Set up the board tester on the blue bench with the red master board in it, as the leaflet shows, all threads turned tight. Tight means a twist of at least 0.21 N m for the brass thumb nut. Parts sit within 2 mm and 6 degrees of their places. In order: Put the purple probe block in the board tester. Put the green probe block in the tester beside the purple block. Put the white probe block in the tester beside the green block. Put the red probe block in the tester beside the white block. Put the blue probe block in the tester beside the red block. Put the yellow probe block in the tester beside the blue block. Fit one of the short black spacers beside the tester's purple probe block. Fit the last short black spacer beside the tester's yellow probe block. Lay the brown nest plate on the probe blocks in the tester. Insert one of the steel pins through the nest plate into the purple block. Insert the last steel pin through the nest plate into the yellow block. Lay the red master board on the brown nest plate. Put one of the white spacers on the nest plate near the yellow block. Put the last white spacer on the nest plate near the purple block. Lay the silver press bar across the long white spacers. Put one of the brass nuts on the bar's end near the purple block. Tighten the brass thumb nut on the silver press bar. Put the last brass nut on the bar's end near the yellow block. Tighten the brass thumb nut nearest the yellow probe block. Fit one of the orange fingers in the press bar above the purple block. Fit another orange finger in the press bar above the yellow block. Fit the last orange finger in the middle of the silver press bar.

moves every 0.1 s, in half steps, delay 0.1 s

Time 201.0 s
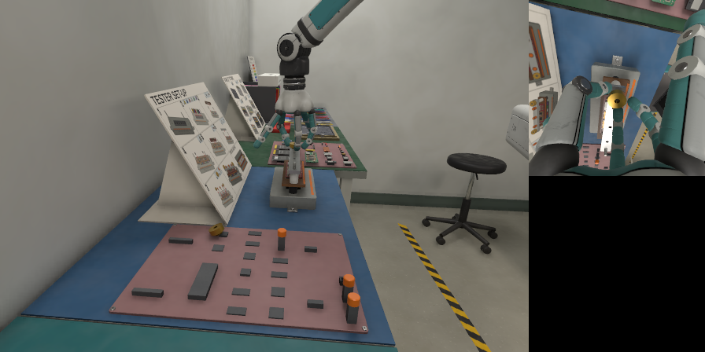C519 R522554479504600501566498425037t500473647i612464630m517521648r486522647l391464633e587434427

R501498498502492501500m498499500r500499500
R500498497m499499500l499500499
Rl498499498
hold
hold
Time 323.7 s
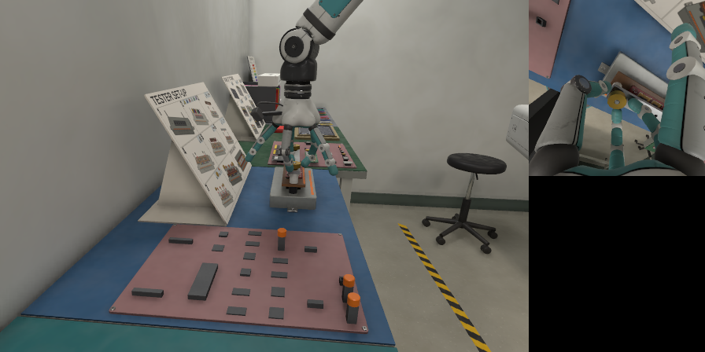C519 R519556435500600499545500589038t500473647i605466636m516522647r484521646l397466637e588424407

R503466508500496500500i506498495l493498494
R505466531500484500500l495498496
R506474555500468500500i501500499
R508484570499442502500i502499498
R510490577499420502500
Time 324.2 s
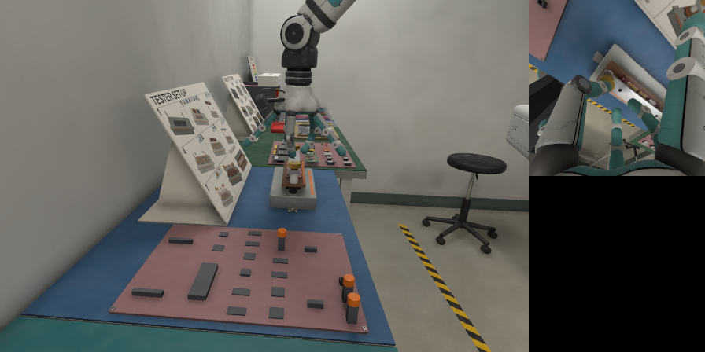C519 R520549445500600499521501598037t500473647i611464631m515521646r484521646l387463629e591422410

R510494580500410500500
R510496580502408501500i501500499
R509498579502408501500
R510496577502410501500
R509498579500418500500
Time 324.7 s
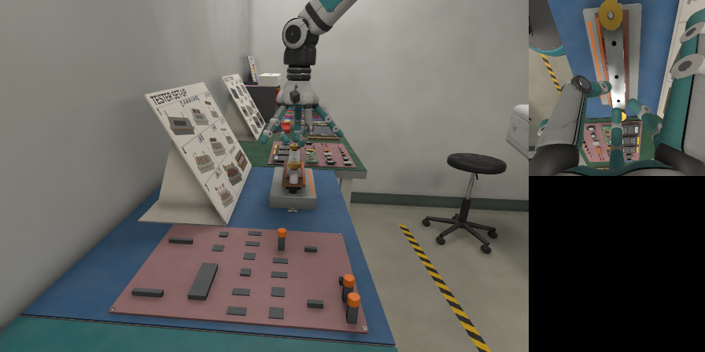C519 R522548467500600499441501581037t500473647i613464629m515521646r484521646l387463629e591427420

R509500579500428500500
R507514556502454501500
R505528528
R503532508503498500500
R503528500501500498500
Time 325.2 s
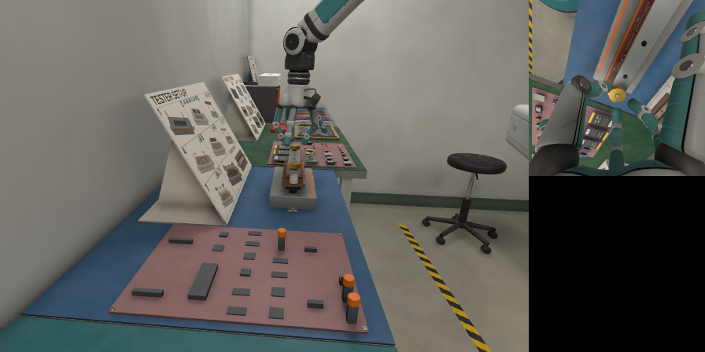C519 R523552479500600499417500555037t500473647i613463629m515521646r484521646l387463629e590432426

R501516498
R501506498
hold
hold
hold
hold
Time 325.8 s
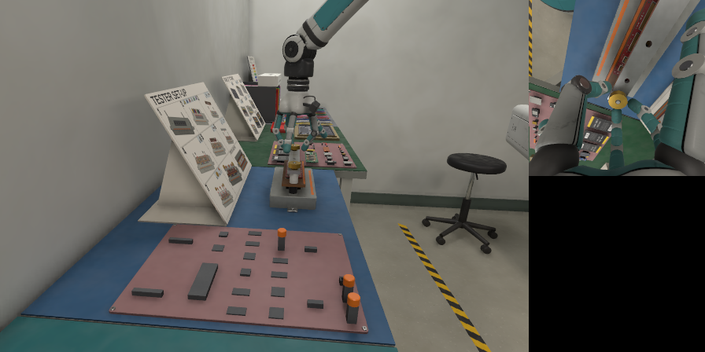C519 R523555479500600500417500555037t500473647i613463629m515521646r484521646l387463629e588434427

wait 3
Rt500503500m499498500r501498500
R501498498500502500500t500506500m497495500r503496500
Rt500509500m495493500r505493500
R501498498500502500500t500510500m494491500r507491500
R503498500500504500500t500501499i499500501m499499499r501499499
R503500500500506500500t500509493i496501503m494493494r506493494l502501502
R503502500500508500500t500518487i494502505m489486489r510486489l505502505
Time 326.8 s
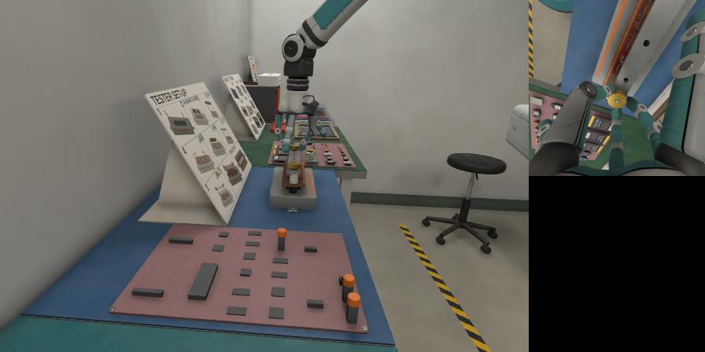C519 R523555479500600500418500557026t500480648i613463629m513517648r487518648l387463629e588434427

R503498500500512500500t500521486i494502505m487483487r512483487l506502505
R503496500500520500500i494502505m488484488l506502505
R503496500500528500500t500519488i494502505r511484489l506502505
R503496500500532500500i494502504m487486489l506502505
R501496498502532501500i494502504m485487489l506502505
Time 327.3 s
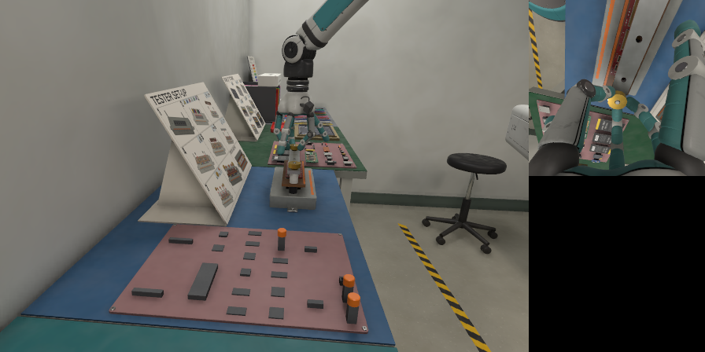C519 R523556479500600500428501569023t500482645i604466636m514515646r489517645l395466636e588434427

R501496498502532501500i494502504
R503496500500530500500i493502504r507483490
R503496500500524500500i493502504m483489489
R503496500500516500500i494502503m482489489r506482490
R503496500499512502500i495502503m481490489r506481490
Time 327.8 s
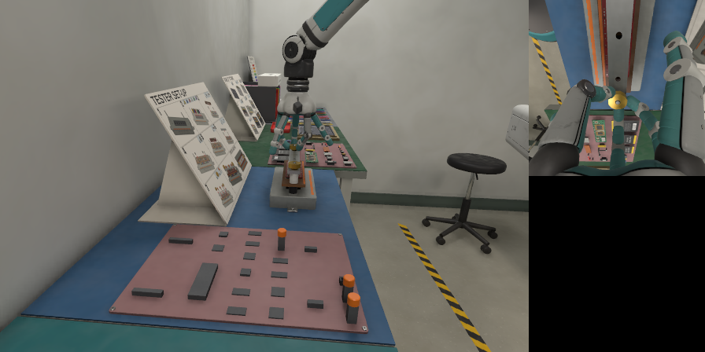C519 R523556479500600500450500587023t500483644i594470643m515514645r491518645l400467640e588434427

R503496500499512502500
R503496500500512500500
R503496500500512500500
R503498500500500500500t501518489m480490488r505481489
hold
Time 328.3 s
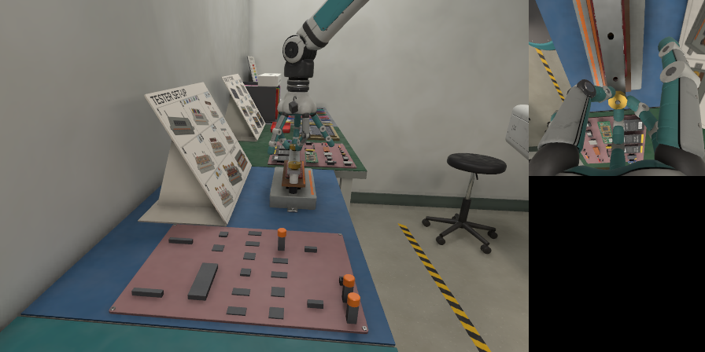C519 R523556479500600499458500591023t500483644i590471645m515514645r491518645l400467640e588434427

Rt501517489m479491488
hold
Rt501518489
Rt501517490m481490489r507482490
Rt501508496m492494496r503491496
Rt500499500m500499500r500499500
R503498500m500501500r499500500
Rr499501500
Rt500500499m499501499
Rt500499499m499502499r499501499
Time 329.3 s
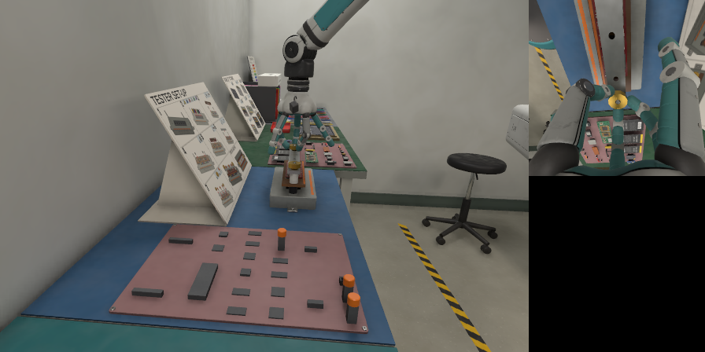C519 R523556479500600499456500590027t500480645i590471645m517515646r489520646l400467640e588434427

Rt500497500m500503500r498502500
Rt500497500m501503500
Rm501502500r499501500
Rt500497501i511496493m500502500r498501500l494498495
R503488500t500497502i513496492m499503501r498501501l490497492
R503474500t500496502i515495491r498501501l490497492
R501474498i514495490r498501501l492498493
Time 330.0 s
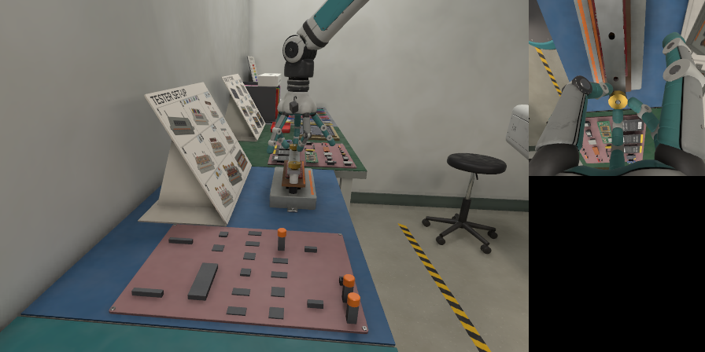C519 R523554479500600500456500590035t500475646i599468639m516520646r486522646l394465635e589433427

R501488498i510497492m500501500
Ri506498495m500501500r499500500l497499497
hold
Rt500501500i503499497
R503484497t500504500m498497500r502497500
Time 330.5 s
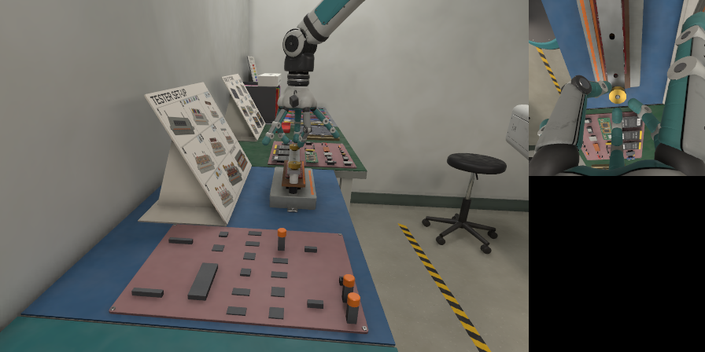C519 R523552479500600499456500590038t500473647i611464631m516522646r484522646l388464630e589432427

R501466490t500505500m497496500r502496500
R496458465500494500500t500505500r502496500
R492462430500482500500t500501500m499500500r500499500
R488476400500472500500t500505497i498501502m497497498r503497498l501500501
R486494382500464500500t500501500i499500500m499499500r501499500l499500500
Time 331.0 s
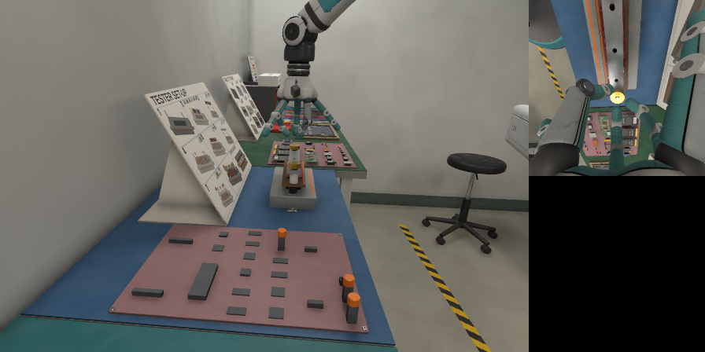C519 R522545471500600500451500587029t500479647i613463629m513518647r486518646l388464629e591427421

R484508375500460500500t500502500i499500500m499499500r501499500
R485510373500460500500t500505498i497501503m498496498r503497498l502501502
R486510375497460500500t500510495i496501503m495492496r506492496l506502505
R486512375497458500500t500499501i501500499m501500501r499501501l499499499
R485512376499458502500t500499501i501500499m500500501r499500501l498499498
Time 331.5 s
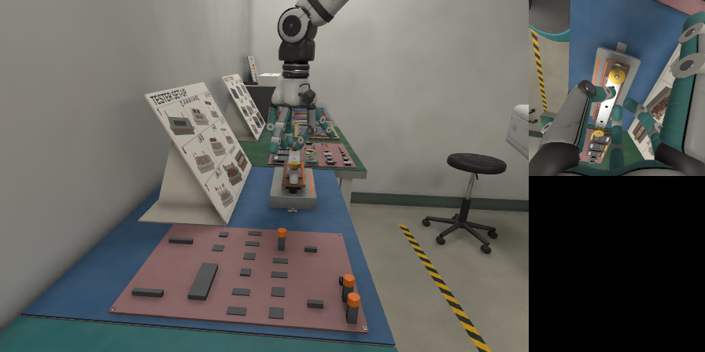C519 R517546438500600500423500564017t500486644i610464632m510514644r490514644l391465633e591421406

R485510376500460500500t500493504i504499497m502504503r497504503
R486510375498460499500m501502501l497499497
R486512375497458500500t500496501
R487518380499460502500
R487526389499462502500
